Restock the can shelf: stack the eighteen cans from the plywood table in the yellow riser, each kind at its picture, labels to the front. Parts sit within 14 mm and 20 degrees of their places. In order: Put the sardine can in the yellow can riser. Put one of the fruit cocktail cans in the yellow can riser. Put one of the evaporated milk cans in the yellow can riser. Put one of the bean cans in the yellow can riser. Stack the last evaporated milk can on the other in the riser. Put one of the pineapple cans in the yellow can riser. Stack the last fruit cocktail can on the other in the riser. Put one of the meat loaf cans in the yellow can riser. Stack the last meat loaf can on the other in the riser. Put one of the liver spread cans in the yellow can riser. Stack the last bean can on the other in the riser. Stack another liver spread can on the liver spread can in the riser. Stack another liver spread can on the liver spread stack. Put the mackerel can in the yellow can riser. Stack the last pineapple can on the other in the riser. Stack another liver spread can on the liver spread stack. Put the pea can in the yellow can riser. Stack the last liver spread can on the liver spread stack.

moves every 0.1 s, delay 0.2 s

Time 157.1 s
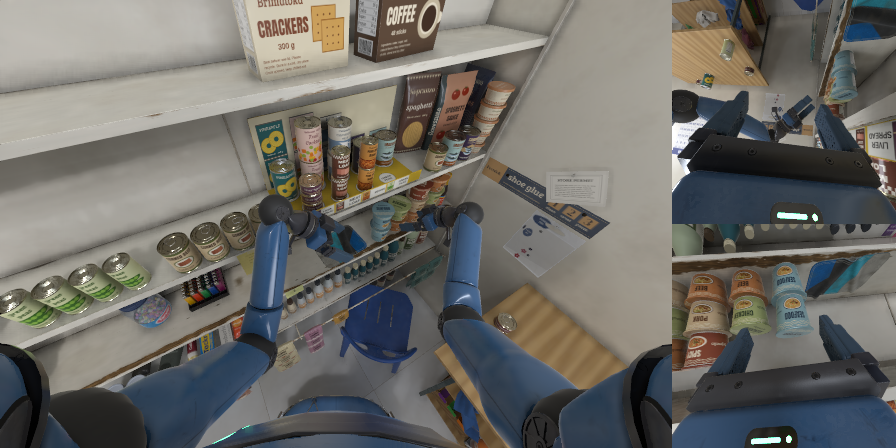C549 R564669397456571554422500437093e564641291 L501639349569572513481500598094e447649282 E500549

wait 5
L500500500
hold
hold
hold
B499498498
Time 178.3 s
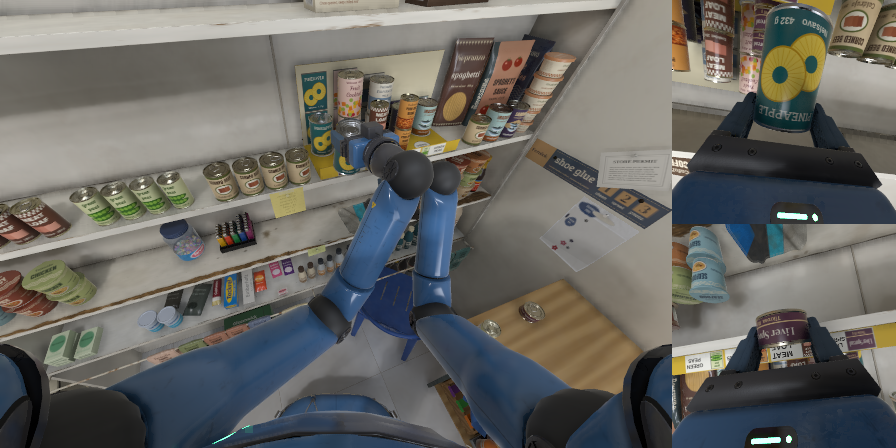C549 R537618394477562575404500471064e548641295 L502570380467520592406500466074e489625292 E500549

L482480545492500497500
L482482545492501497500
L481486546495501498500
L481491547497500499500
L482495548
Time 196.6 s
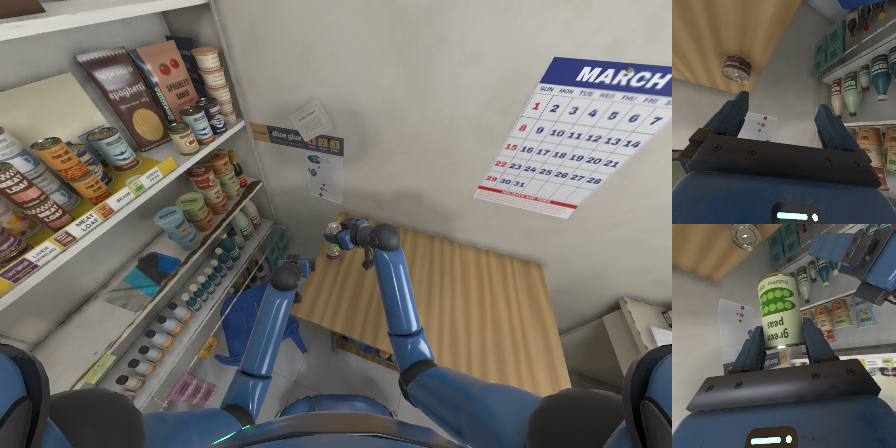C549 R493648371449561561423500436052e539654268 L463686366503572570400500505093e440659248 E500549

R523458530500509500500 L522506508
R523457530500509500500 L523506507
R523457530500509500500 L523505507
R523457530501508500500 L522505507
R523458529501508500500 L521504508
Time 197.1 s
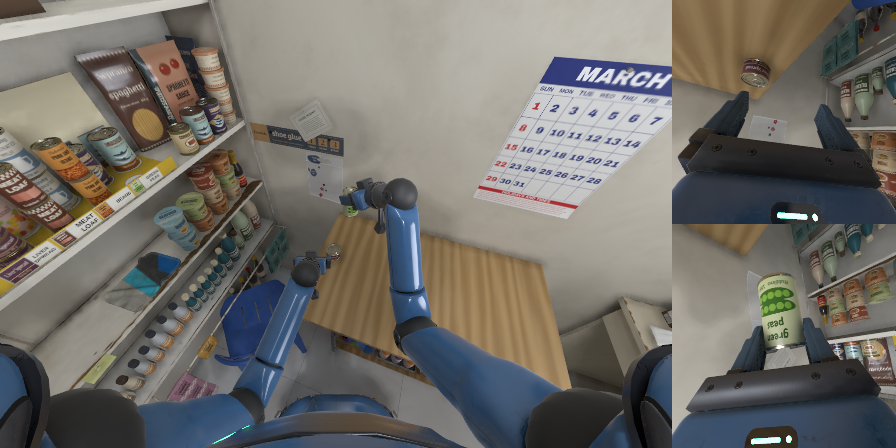C549 R505627386459562567415500448052e539645289 L475689369503572570400500505093e443658255 E500549

R523458529500509500500 L520504507
R523457529500509500500 L517504505
R523457529501508500500 L514503504
R522459527501508500500 L511503504
R519464524500508500500 L510502503
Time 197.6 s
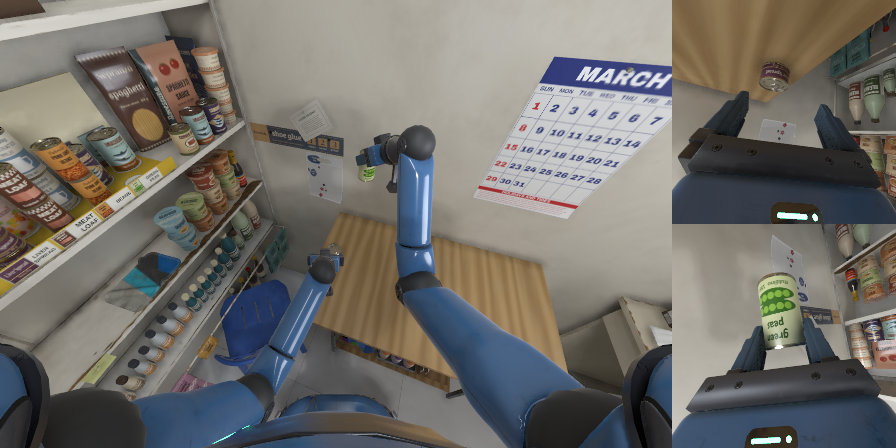C549 R519602404471562573407500464052e540629308 L486692373503572570400500505093e448656261 E500549

R515472518500506500500 L507501502
R510481511501504500500 L504501501
R505489506 L502500500
hold
R500498499
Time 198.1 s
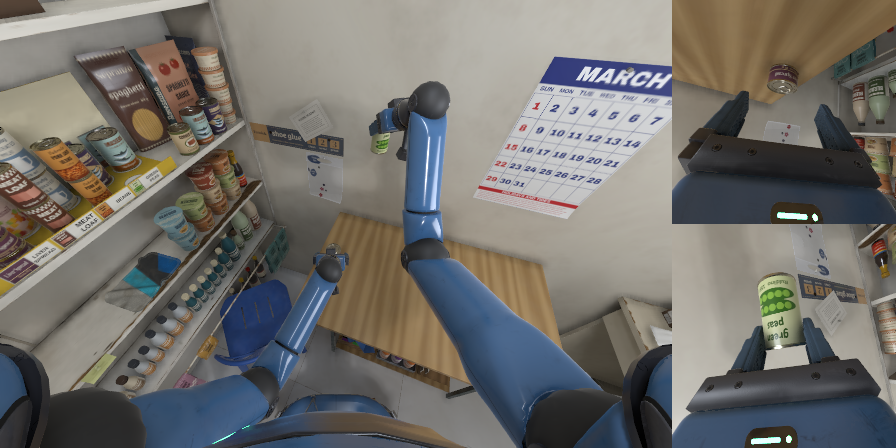C549 R528587415479562576403500474052e542613319 L491693375503572570400500505093e450655264 E500549

hold
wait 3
L499500499
hold
hold
hold
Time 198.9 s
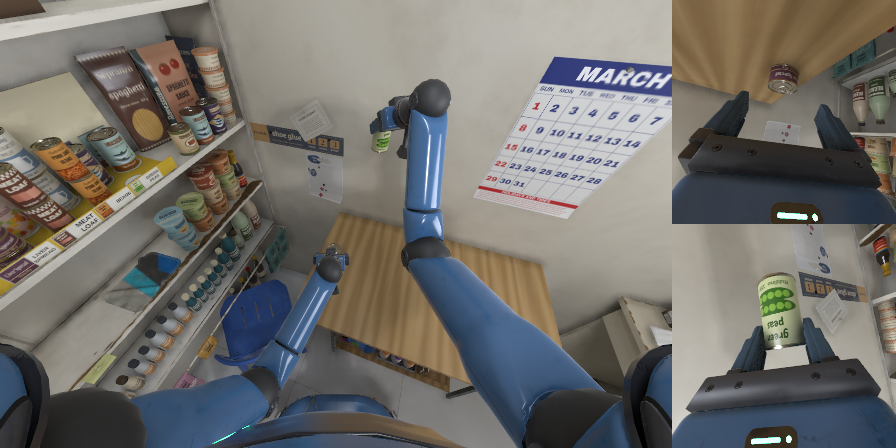C549 R528586415479561576403500474052e542612320 L491693375503572570400500505093e450655264 E500549

L500504504501500500500
L500510511504499500500
R500499500 L500518521507499500500
L501525528509499500500
L500528529507500500500
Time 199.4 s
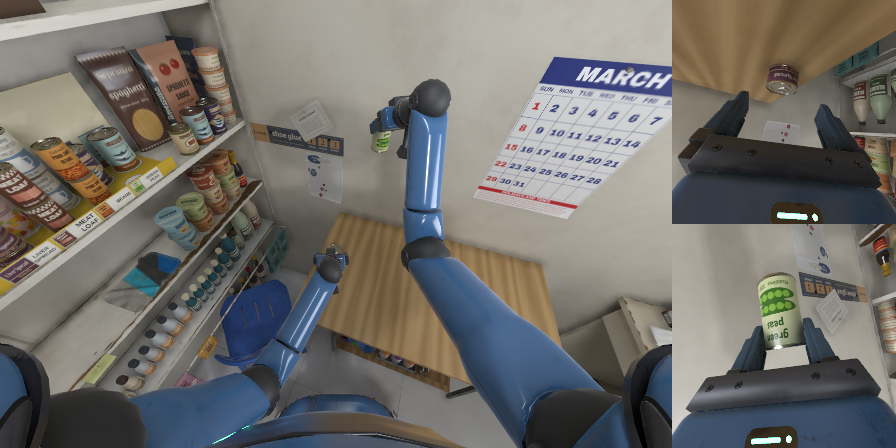C549 R528586415479561576403500474052e542612320 L490695377503570571400500504093e450655265 E500549

L500527527505500499500
L501522522
L501517516
L500511510
L500506506
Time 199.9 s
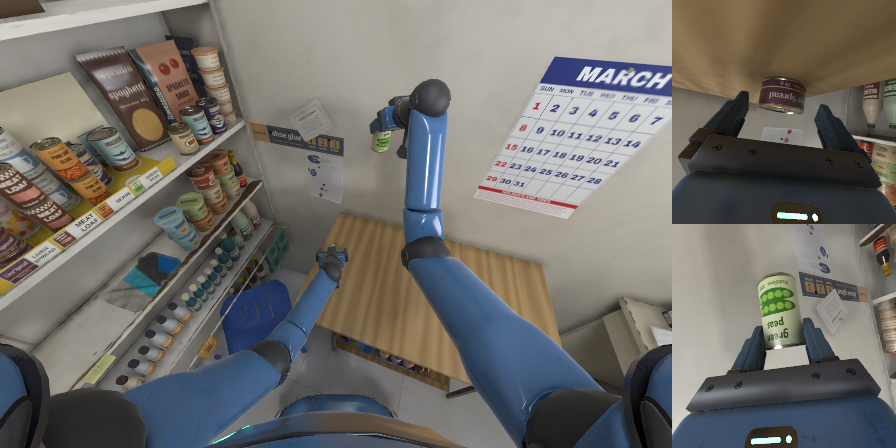C549 R528587415480561576403500474052e542612320 L491710392503562579400500503093e455650276 E500549

L500502503
hold
hold
hold
L500500499500500500461
hold
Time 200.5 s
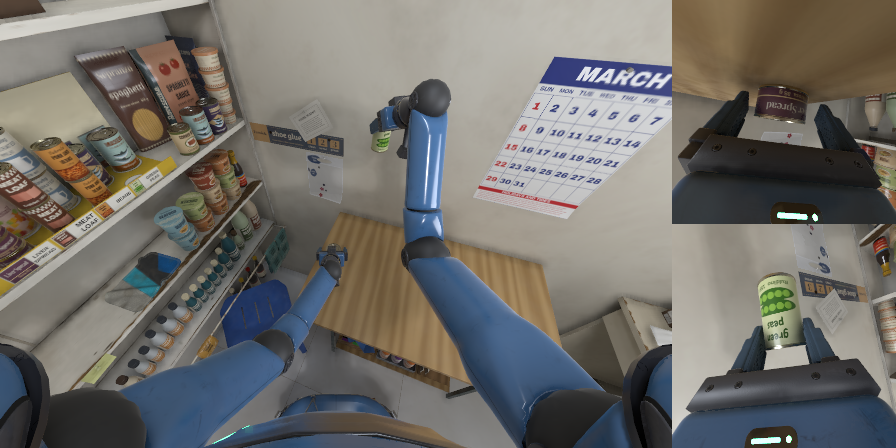C549 R528586415479561576403500474052e542612320 L491713395503562579400500503093e457648281 E500549

hold
hold
L500499500
hold
hold
hold
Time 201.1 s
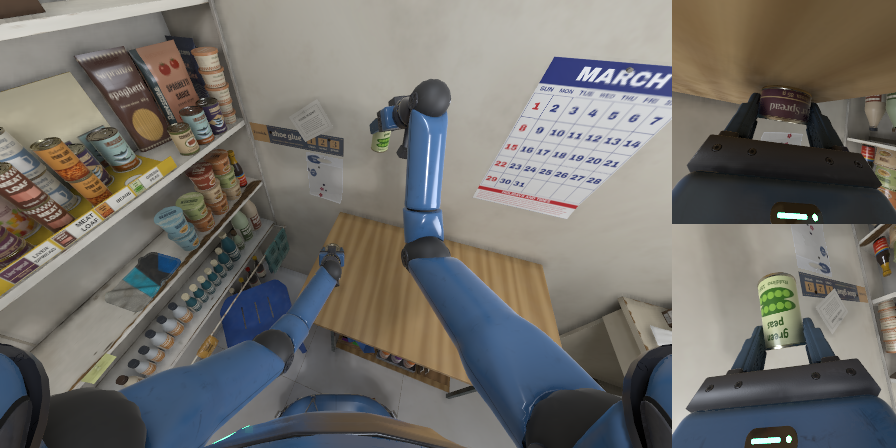C549 R528586415479561576403500474052e542612320 L491713395503562579400500503064e457648281 E500549

L500496500
L500490500
L500480499
L499468498501499500500
L497458497501497500500
L494450496501495500500
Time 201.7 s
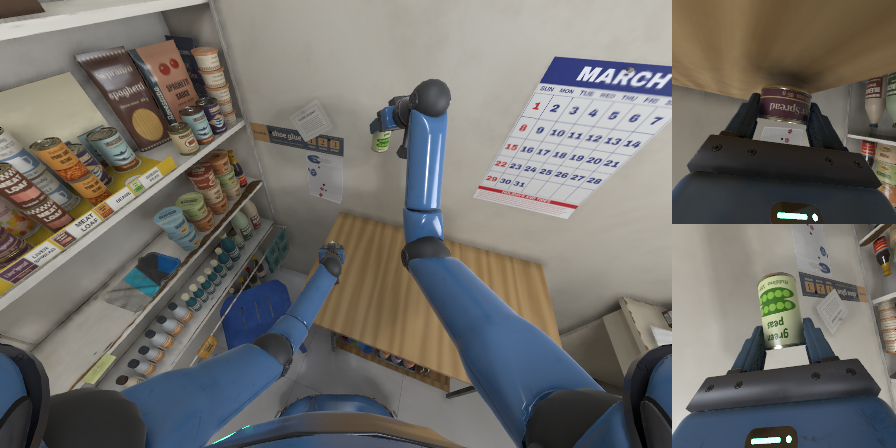C549 R528587415479561576403500474052e542612320 L491707395503562579400500503064e456649280 E500549

L491446495502493501500
L489445495502491501500
L488445495502490500500
L488445495503490500500
L488445494503490501500
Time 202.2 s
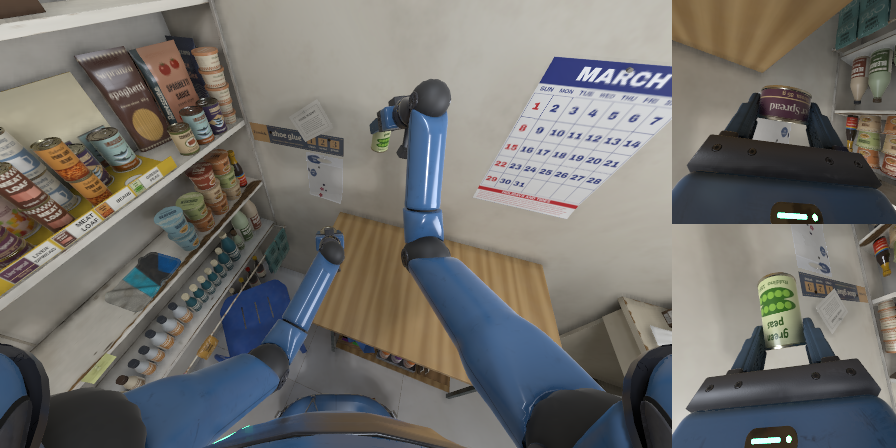C549 R528586415479561576403500474052e542612320 L487679393493560580400500491064e455651275 E500549

L488445494502490501500
L488445494502490501500
L488444494502490501500
L488444494502490501500
L488445494502490501500
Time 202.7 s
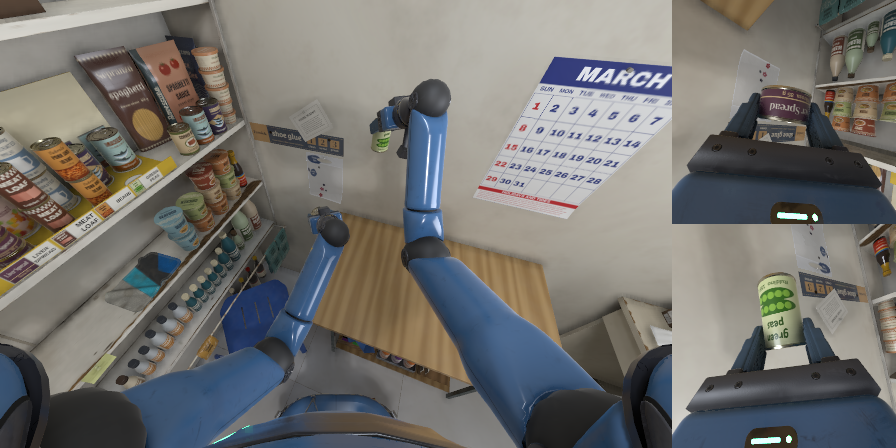C549 R528586415479561576403500474052e542612320 L480649389478556580404500474064e457649278 E500549

L488445494502490501500
L488444494502490501500
L489444494502490501500
L489445493502490501500
L488445493502490501500
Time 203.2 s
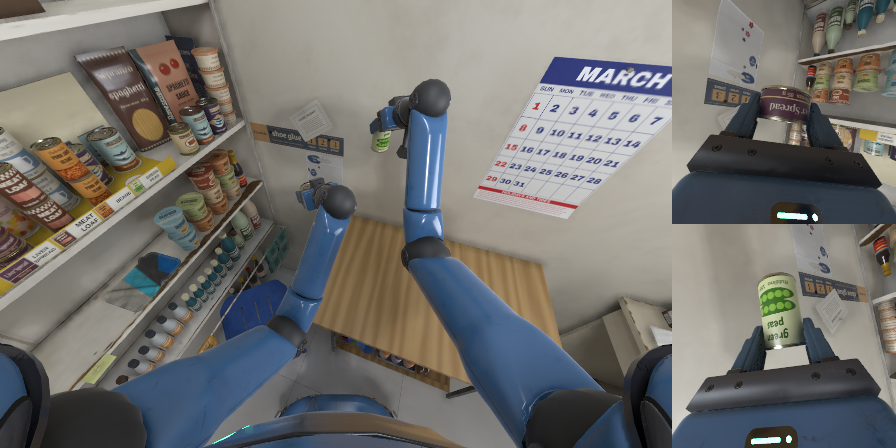C549 R528586415479561576403500474052e542612320 L474619386463553576410500457064e464642288 E500549

L488445493502490502500
L489448493502490502500
L491455494502492501500
L493465495501494501500
L495476496501496501500
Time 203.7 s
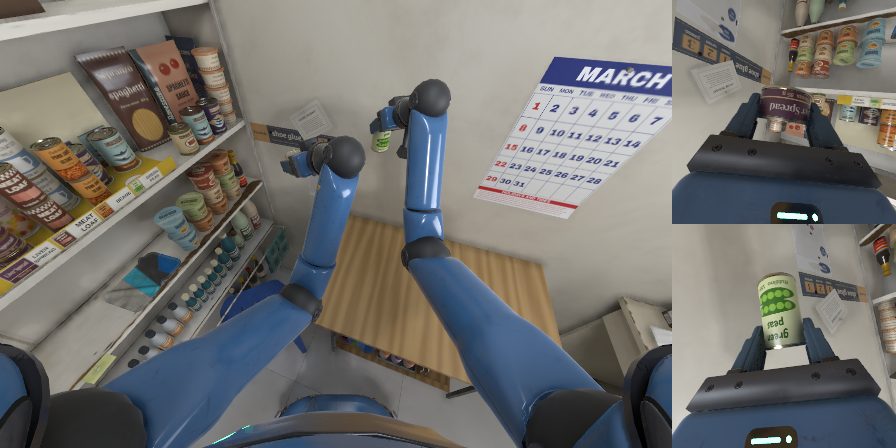C549 R528586415479561576403500474052e542612320 L468593383450550570418500442064e473628301 E500549

L497486497
L499494499501499500500
hold
hold
L500500499
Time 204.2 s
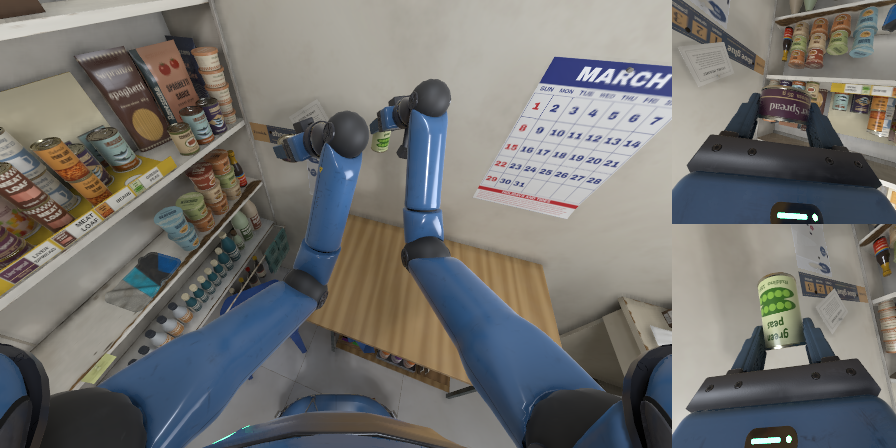C549 R528586415479561576403500474052e542612320 L466581381445549568423500437064e476621306 E500549

hold
B500501501
B499502507
B498504517
B497506530
B497509542
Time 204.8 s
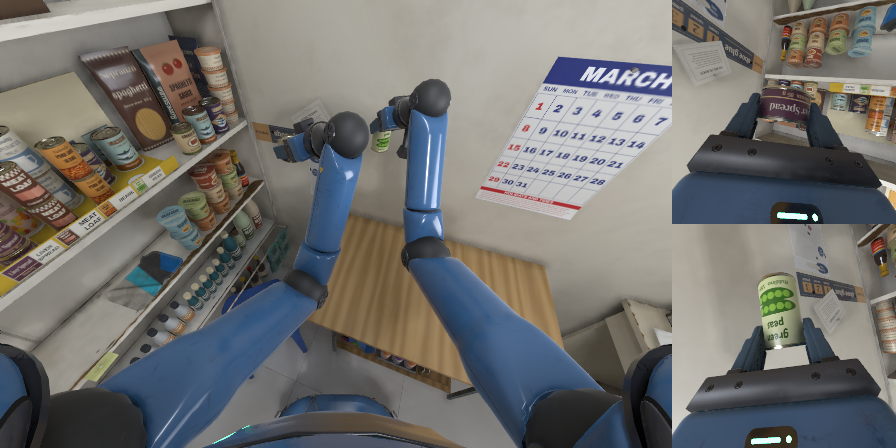C549 R528587415479561576403500474052e543612320 L466582381445549568423500437064e476621306 E500549

B495511552
B494513560
B493514567
B493515572
B493516575
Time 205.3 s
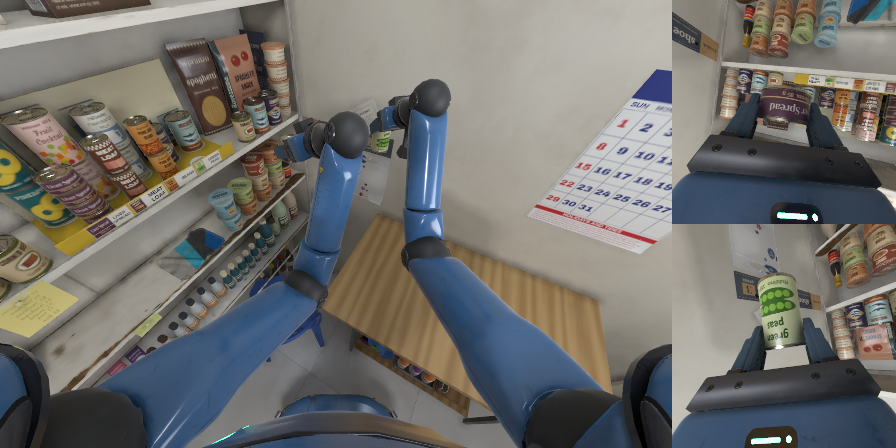C549 R528587415479562576403500474052e546612318 L466582381445549567423500437064e479621306 E500549

B493516575
B492515573
B493514570
B494513564
B495512556
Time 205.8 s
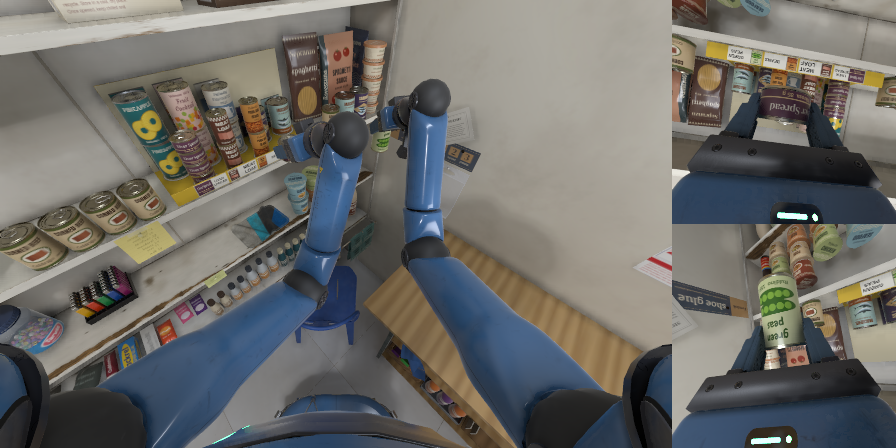C549 R528587415480562576403500474052e543612320 L466582381445549568423500437064e477621305 E500549

B495510546
B497508536
B498505524
B499502512
hold
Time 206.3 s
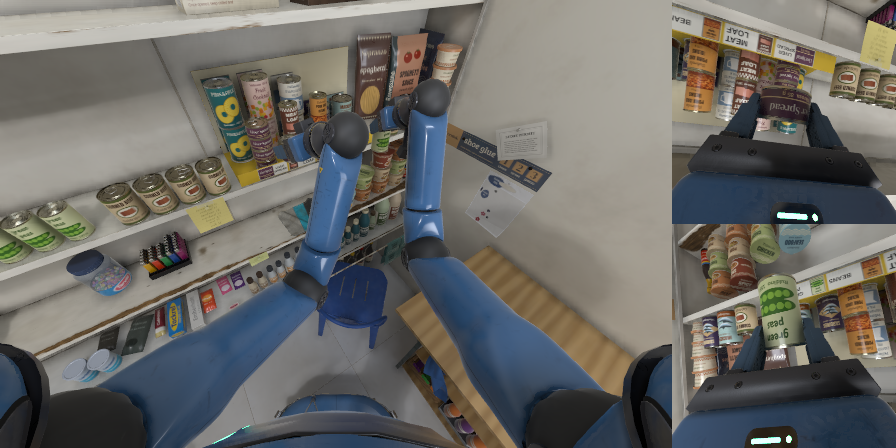C549 R528586415480561576403500474052e544612320 L466582382445549568423500437064e478621306 E500549

hold
hold
hold
hold
R493499504 L494494500500499500500
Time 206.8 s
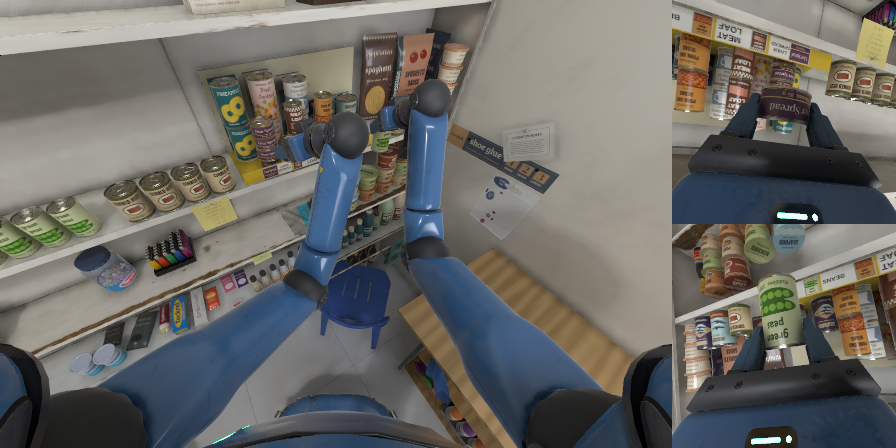C549 R528587415479561576403500474052e542612320 L466582381445549568423500437064e476621306 E500549

R489500512 L491488503499497499500
R483501523 L485481509498495498500
R477502533 L479477515497494498500
R473500539 L476480522497495497500
R473499541 L474486528496497496500
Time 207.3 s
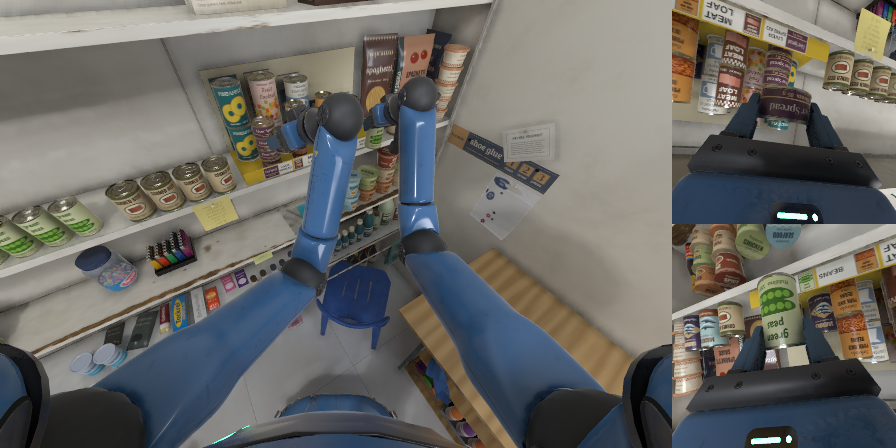C549 R523587423479562576403500474052e540609322 L461575385442551563426500432064e476616310 E500549

R474498539 L474493534496499495500
R477499535 L476497536496500495500
R483503527 L479499534497500497500
R489508519 L482500530499500498500
R494514511 L487500523
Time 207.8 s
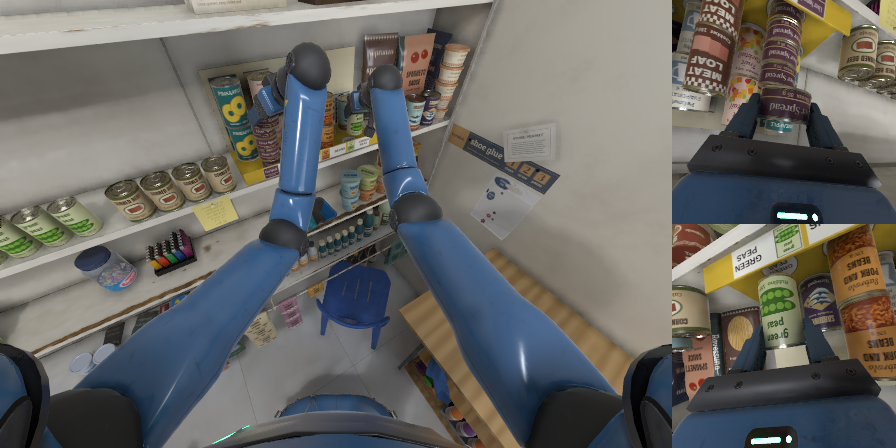C549 R510588444480562576403500474052e533589328 L448571402443560556430499429064e467600322 E500549

R497518505 L491501516
R499518501 L495506510
R499514500 L497508505
R499510499 L499508501
R500506499 L500505499
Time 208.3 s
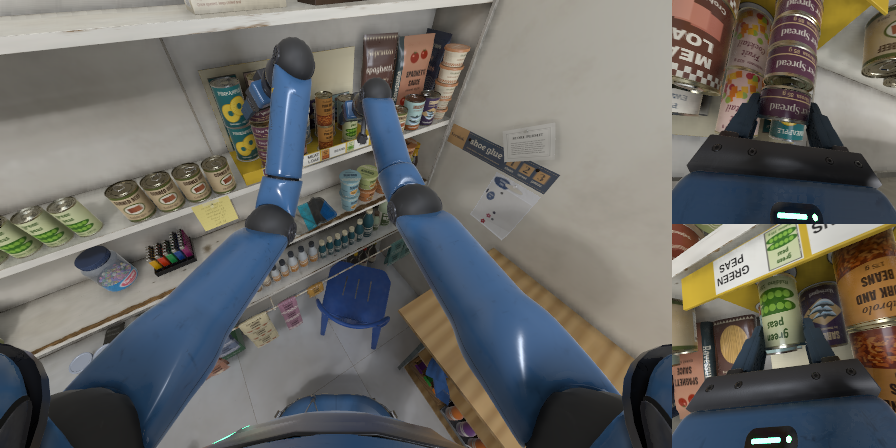C549 R507597449480561576403500474052e531584329 L442573413444561555430500429064e461594327 E500549

hold
hold
R500502499
hold
R500502499499500500515 L500501500500500500515
hold
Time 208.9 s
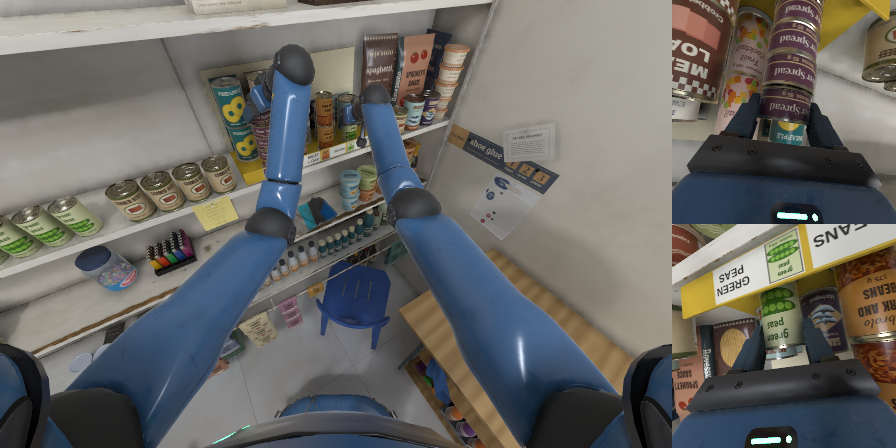C549 R507599450479561577403500474052e531586329 L442575413444561556430500429064e460596326 E500549

hold
hold
hold
hold
R500499499 L501499499
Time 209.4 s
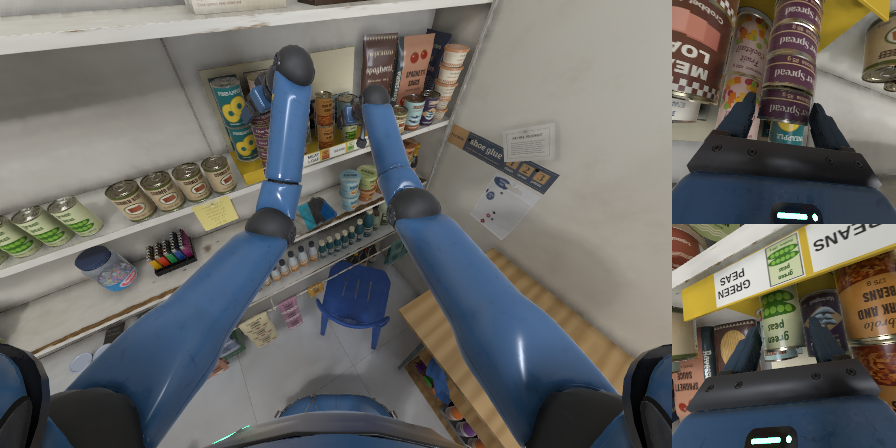C549 R507600449479561576403500474067e531586329 L442575413444561556430500429079e460596326 E500549

R501498496 L503497496
R502496492 L507495493501500501500
R505494486 L513491487502500502500
R507491479 L519489481503500503500
R510489471 L523490476503500504500
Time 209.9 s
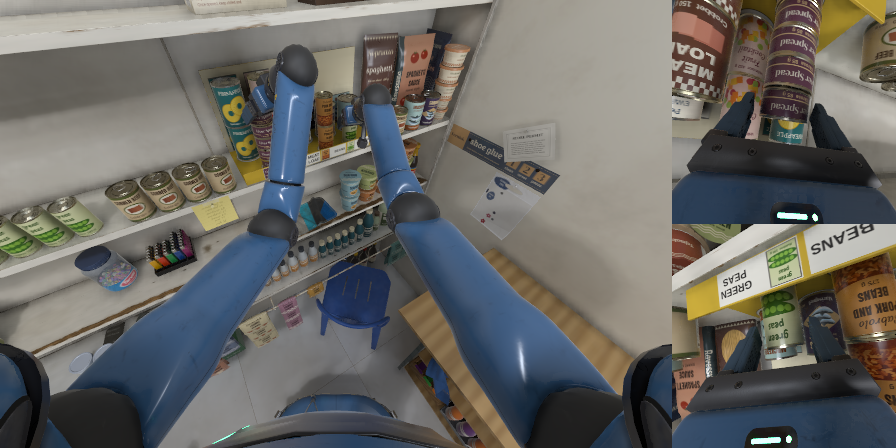C549 R507599447479561576403500474067e532589328 L444574411443560556430500429079e462597326 E500549

R512487465 L525493472504500505500
R516490461 L524503469506500506500
R519495461 L521514467506500506500
R519498466 L518518469505499506500
R516499473 L515517474505499506500
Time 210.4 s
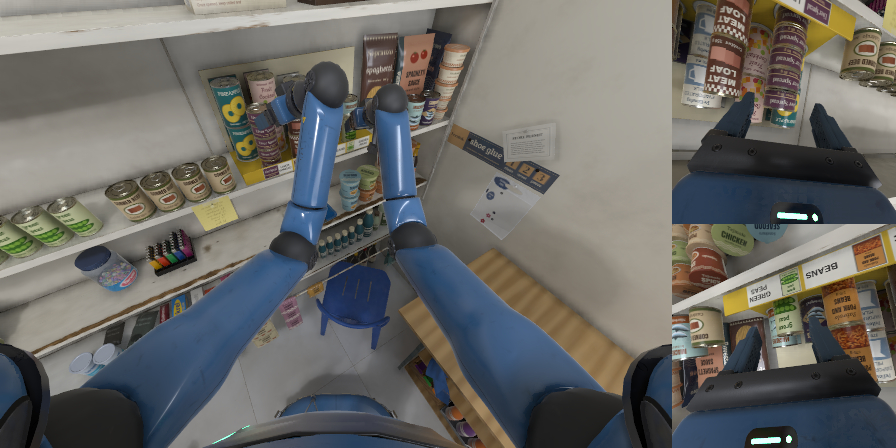C549 R512593431479561576403500474067e534605323 L455571398440551561429500429079e471605319 E500549

R511500482 L511514482504500504500
R507500489 L506509489502500502500
L502504495
R500500499
hold
